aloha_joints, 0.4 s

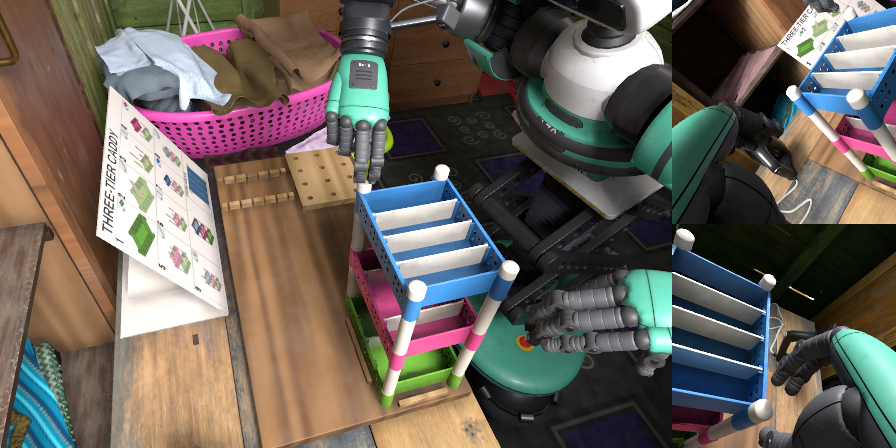R joints 128 29 -84 88 104 -64 2, 587 34 363, 3 4 -100, 51 86 5, 35, tips 15 22 124, 24 72 125, 6 72 125, -10 41 61, -22 40 56. L joints 46 70 13 103 104 -87 -26, 520 364 360, 17 -18 -97, -67 70 -25, 96, tips 15 12 123, 21 -106 124, 4 -106 125, -12 -107 122, -28 -104 102. Torso joints 89. Base. Camera 863 449 752, -34 -61 -72, -89 45 4
[0.807, 1.216, 0.235, 1.794, 1.823, -1.516, -0.450, 1.00, 0.015, 0.012, 0.123, 0.021, -0.106, 0.124, 0.004, -0.106, 0.125, -0.012, -0.107, 0.122, -0.028, -0.104, 0.102, 2.235, 0.504, -1.473, 1.532, 1.810, -1.124, 0.038, 0.37, 0.015, 0.022, 0.124, 0.024, 0.072, 0.125, 0.006, 0.072, 0.125, -0.010, 0.041, 0.061, -0.022, 0.040, 0.056, 0.089, 0.000, 0.000, 0.000]

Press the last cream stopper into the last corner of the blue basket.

[0.800, 1.212, 0.235, 1.795, 1.818, -1.514, -0.452, 1.00, 0.015, 0.012, 0.123, 0.021, -0.106, 0.124, 0.004, -0.106, 0.125, -0.012, -0.107, 0.122, -0.028, -0.104, 0.102, 2.282, 0.685, -1.401, 1.644, 1.888, -1.229, 0.001, 0.38, 0.015, 0.021, 0.124, 0.024, 0.072, 0.125, 0.006, 0.073, 0.125, -0.010, 0.041, 0.065, -0.021, 0.039, 0.059, 0.090, 0.000, 0.000, 0.000]
